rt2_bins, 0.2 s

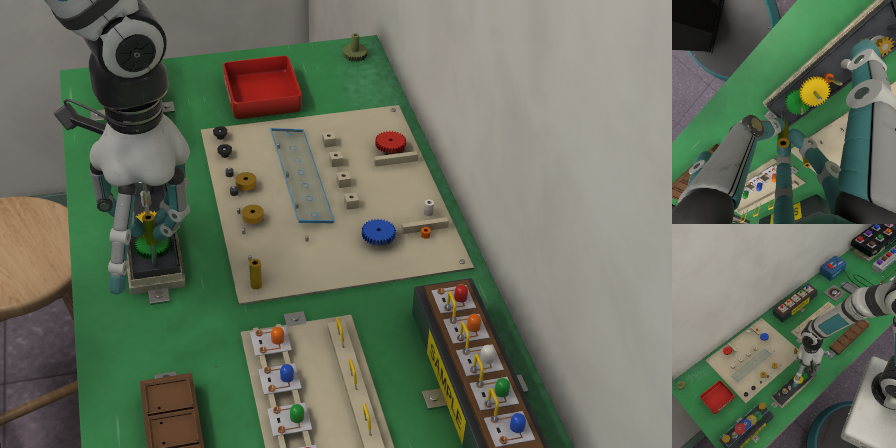R 384 -30 84, 0 0 -100, 90 -43 0, 10, tips 0 -13 147, 102 -33 138, 8 10 147, -8 11 147, -101 -33 138. Base. Camera 64 -922 904, 41 63 -66, 85 -53 1

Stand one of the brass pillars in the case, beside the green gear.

0 128 128 114 128 128 128 255 128 128 128 128 128 128 128 128 128 128 128 128 128 128 128 128 128 128
